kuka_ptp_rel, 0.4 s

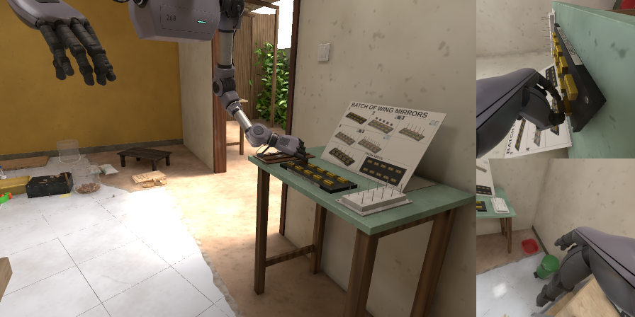R joints -24 96 92 -51 37 142, 454 -448 374, -8 16 -98, 93 37 -1, 96, tips 15 -12 123, 26 105 124, 5 106 125, -16 106 122, -40 102 103. L joints -22 8 70 -112 -35 77, 336 391 27, 25 81 -53, -97 19 -17, 13, tips 15 -27 124, 22 -65 126, 5 -45 63, -12 -42 56, -28 -39 52. Torso joints 630. Base. Camera 1013 -576 384, -72 63 -30, 66 75 1

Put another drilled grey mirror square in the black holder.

L: GRIP(17.2)
L: SET_thumb({thumb_x -0.1, thumb_y 3.8, thumb_z 0.1})
L: SET_index({index_x 0.1, index_y -2.8, index_z 0.1})
L: SET_middle({middle_x 0.0, middle_y 1.0, middle_z 4.6})
L: SET_ring({ring_x 0.0, ring_y 0.5, ring_z 3.6})
L: SET_little({little_x 0.1, little_y 0.4, little_z 3.6})
